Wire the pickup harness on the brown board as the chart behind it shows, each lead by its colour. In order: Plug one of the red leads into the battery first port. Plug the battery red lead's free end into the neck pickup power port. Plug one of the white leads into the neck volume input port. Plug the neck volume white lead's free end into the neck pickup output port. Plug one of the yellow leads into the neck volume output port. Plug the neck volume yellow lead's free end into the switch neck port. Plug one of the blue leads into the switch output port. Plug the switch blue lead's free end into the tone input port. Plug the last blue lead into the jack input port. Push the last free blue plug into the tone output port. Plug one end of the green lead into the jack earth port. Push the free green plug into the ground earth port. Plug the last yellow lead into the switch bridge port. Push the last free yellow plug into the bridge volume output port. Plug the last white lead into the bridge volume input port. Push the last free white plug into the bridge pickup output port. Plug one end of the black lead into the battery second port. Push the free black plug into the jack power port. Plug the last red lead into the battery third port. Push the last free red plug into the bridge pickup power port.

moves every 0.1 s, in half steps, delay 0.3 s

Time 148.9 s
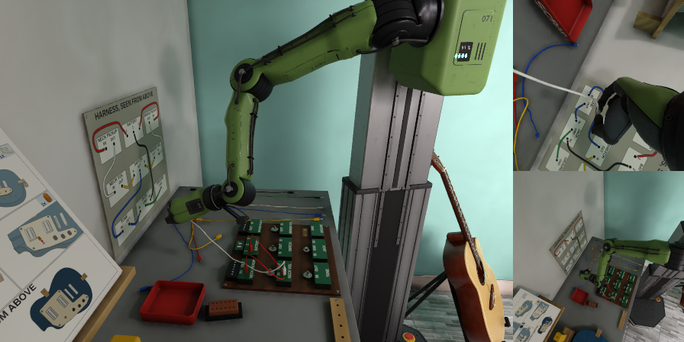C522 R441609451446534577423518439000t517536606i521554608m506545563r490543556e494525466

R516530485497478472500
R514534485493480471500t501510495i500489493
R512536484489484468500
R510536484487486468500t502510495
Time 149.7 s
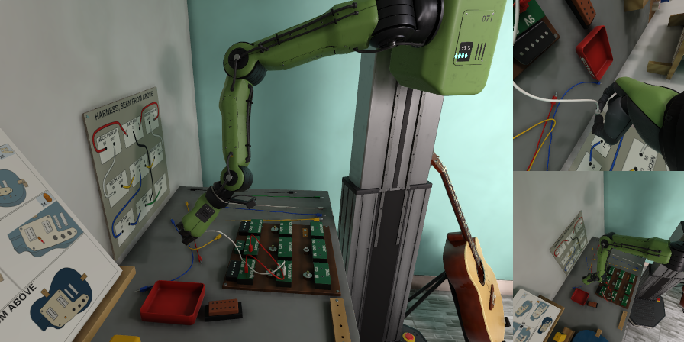C522 R448623443445564554461537416000t517536606i520554608m506545563r490543556e490515466

R511520488484494467500t503513493i503487491m500500499
R514514487484496467500t503509495i502490493
R517510490484498467500
R518506492484498467500
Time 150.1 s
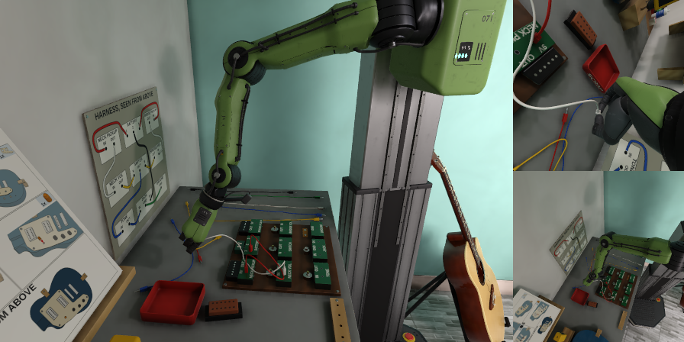C522 R450629440458580544473535410000t516535606i519554608m506545563r490543556e490514466

R520502495485498467500
R522496495485498467500
R523490498485498467500
R523486500486498466500
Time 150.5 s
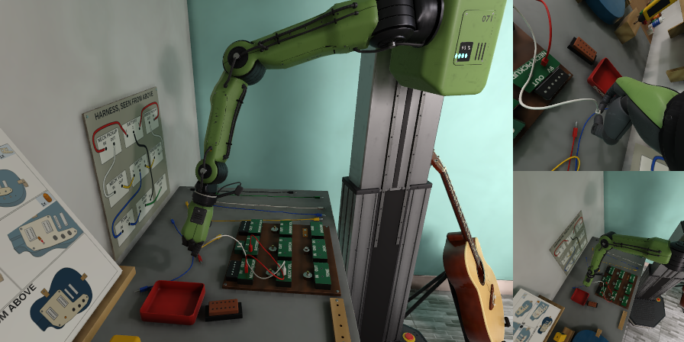C522 R456632438482593532484529406000t517535606i519554608m506545562r490543556e490514466

R525480500486500466500
R528476503488500466500
R530472503488500466500
R532470506488502466500t501511495i502489493m500500501
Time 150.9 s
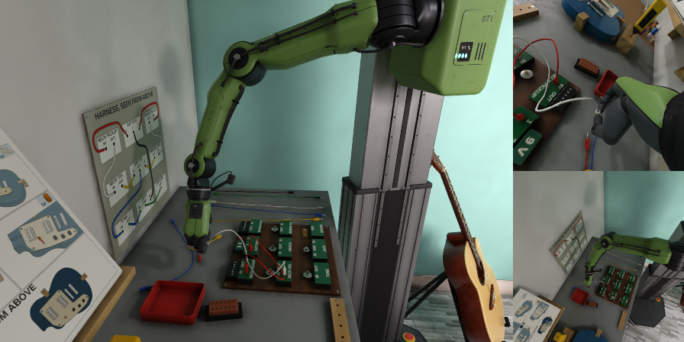C522 R461630437503597523491523403000t518535606i519554608m506545562r490543556e490515467

R534468504490502467500t501513493i503487491
R534466504490502467500t502515492i503485490
R536470503488506466500t501513493i502487491
R541476500488508466500t502515492i503485490
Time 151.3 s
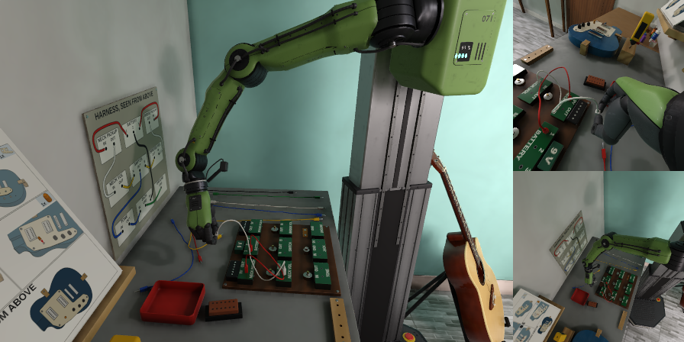C522 R468624438529595514495516401000t518535606i520554608m506545562r490543556e491516468

R544484497487510468500t502517490i504483487
R543494494486514472500t502513493i503487491m500500499
R542512490485522476500t501510495i502490493
R540528487488526481500
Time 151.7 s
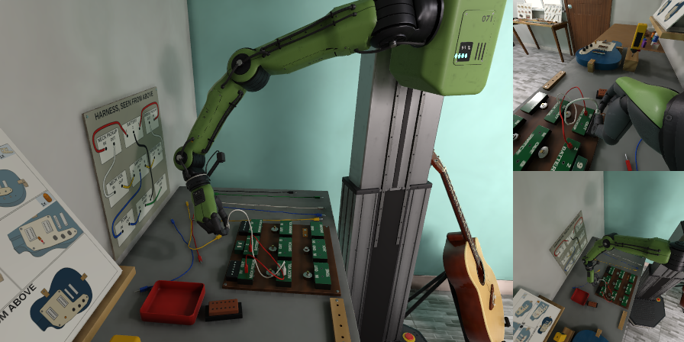C522 R479617437555584502493507401000t517535606i519554609m506545563r490543556e493520470

R533546492492526490500
R522562495495524503500
R511564499498520510500
R504554499499514512500t502511495i503488492m500500501
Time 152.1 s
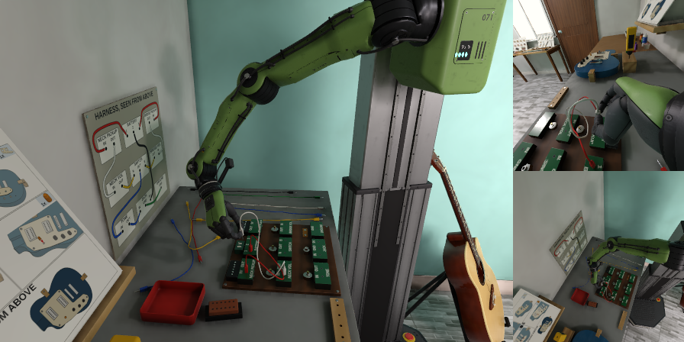C522 R487621434565575486478501402000t517535606i519554609m506545562r490543556e498528474

R502540500500510510500t501510495i502489493
R502528500500506506500
R500514500501502504500
R500504500
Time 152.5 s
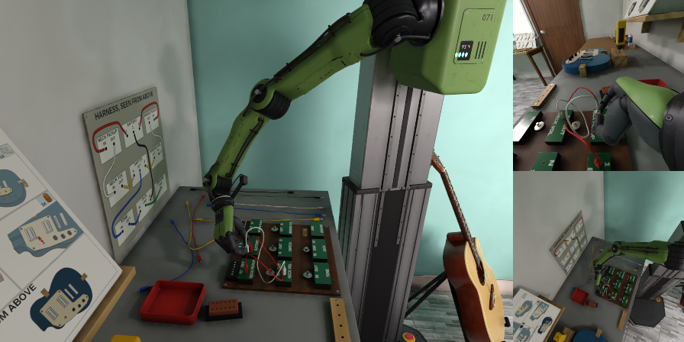C522 R489634434557578476465497406000t517535606i519554609m506545562r490543556e506538476

hold
hold
hold
hold
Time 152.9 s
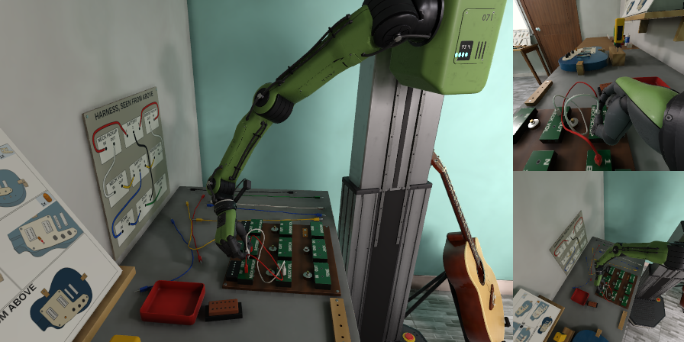C522 R489636434555580475463496407000t517535606i521554609m506545563r490543556e508541476

hold
hold
hold
hold
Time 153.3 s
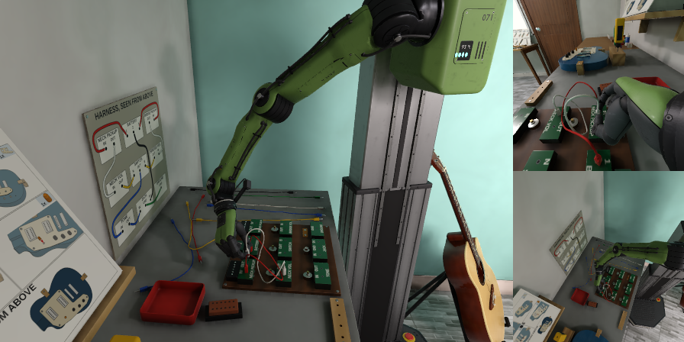C522 R489636434555580475463496407000t517535606i521554608m506545563r490543556e508541476

hold
hold
Rt503510495
R500504500500502500500
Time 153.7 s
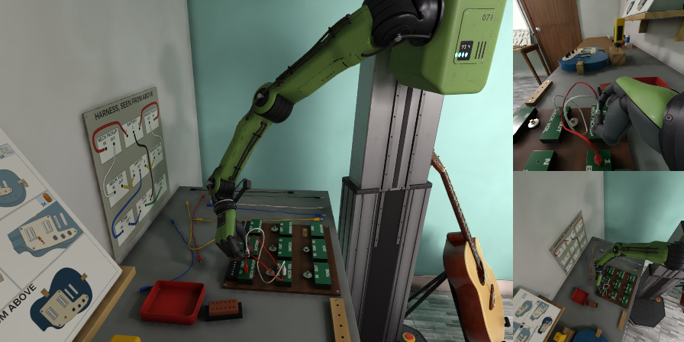C522 R489636434555580475463496407000t516535606i521553608m506545563r490543556e508541476

R500512502500508498500
R499516504499510498500
R499514504499508498500
R500510500500506498500
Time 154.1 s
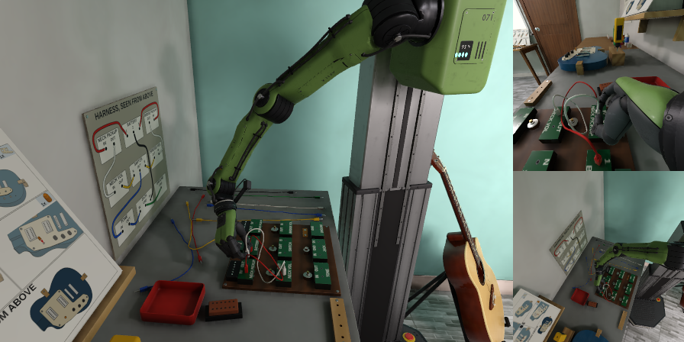C522 R489637434554580474462496408000t517535606i521553608m506545563r490543556e508541475

R500510500500504500500
R500510500500504500500
R500508500500504500500
R502508500t502512495i500489493
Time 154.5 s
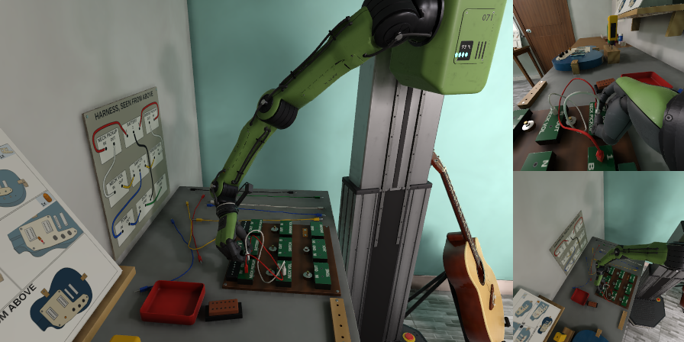C522 R489640434554579471456496410000t517535606i521553608m506545563r490543556e511545474

R502508500t502514494i500487491
Rt503516492i502485489
Rt503518491i504482488
Rt503520489i504481486
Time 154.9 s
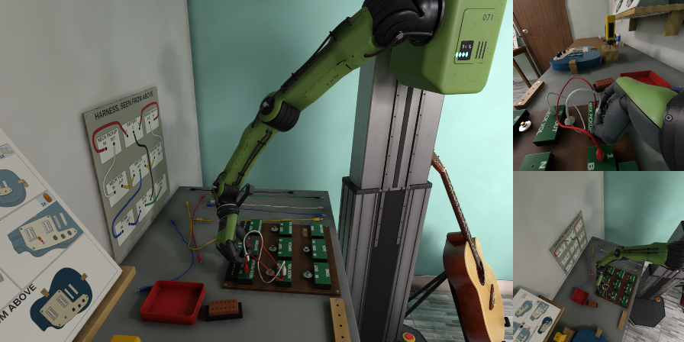C522 R488640434553579469454496411000t518535605i520554608m506545563r490543556e512546473

Rt503521488i505480486
Ri505480485
R502502499503494505500
R502496499507484512500
R502488499505480512500
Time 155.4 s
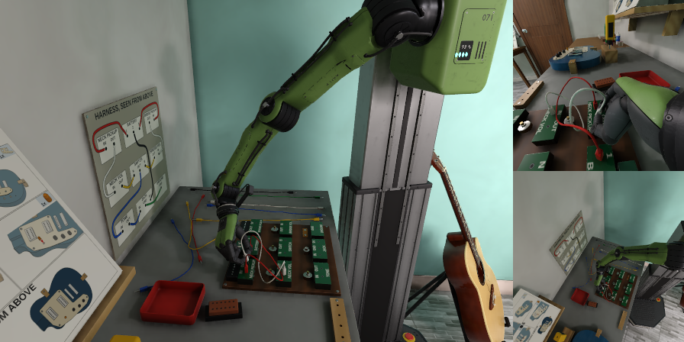C522 R488641434553579469454496411000t518535606i519555608m506545563r490543556e512547473

R500480498503484505500
R500484498t502516491i504484489m500500499
R502496500t501512494i503487492r500501499
Rt500510495i502489493r500500499
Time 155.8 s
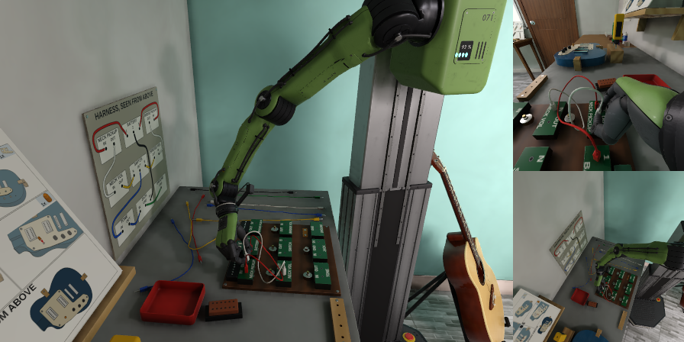C522 R488640434550583476463496407000t518535606i519555609m506545563r490543556e509542476

hold
Rr500499500
hold
hold
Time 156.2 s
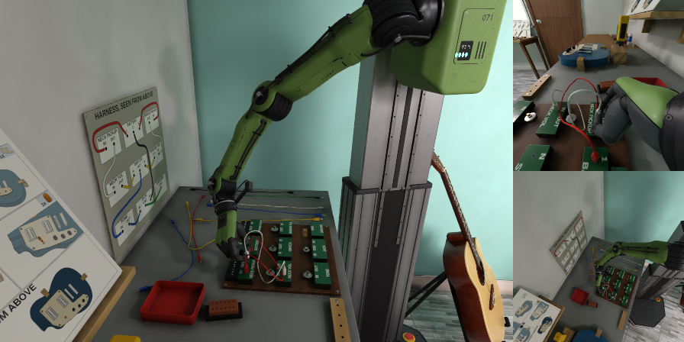C522 R488638434550584479466497406000t518535606i519554609m506545562r490544555e507540476

hold
hold
hold
hold
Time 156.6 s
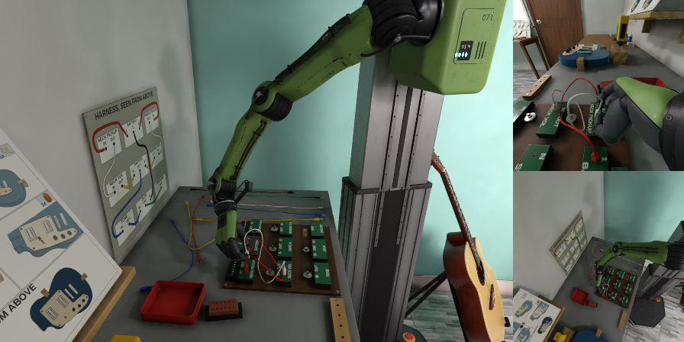C522 R488638434550584479466497406000t517535606i522554609m506545562r490543555e507540476

hold
hold
hold
R500502498504492507500
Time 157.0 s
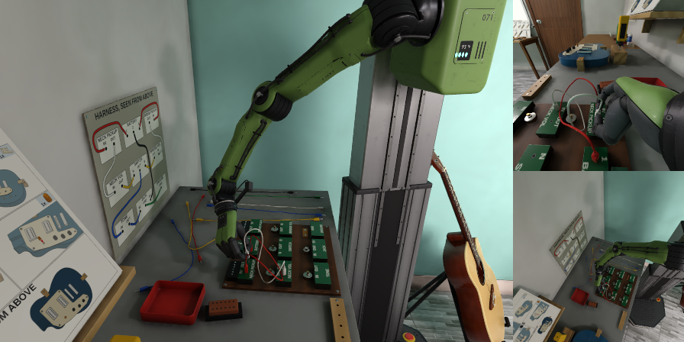C522 R488638434550584479466497406000t517535606i522554608m506545562r490543555e507540476

R500502498506486516500t503510495m500500501r500500501
R502502499508486518500
R504502499508488516500t502511495i499490494
R504504499
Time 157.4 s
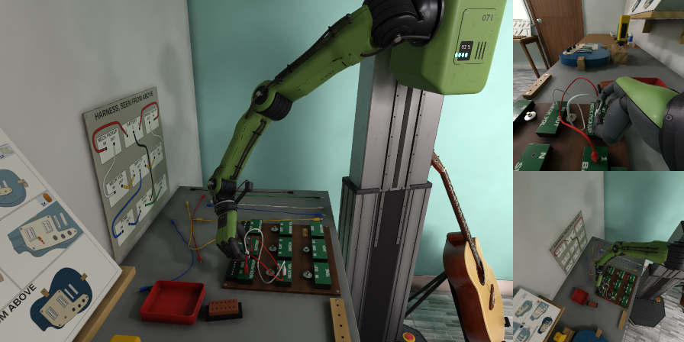C522 R488638434549585481468497405000t517535606i522554608m506545562r490543555e506539477

R502508499501500502500
R500508500500504500500
R500508500500506500500
R500508500500506500500
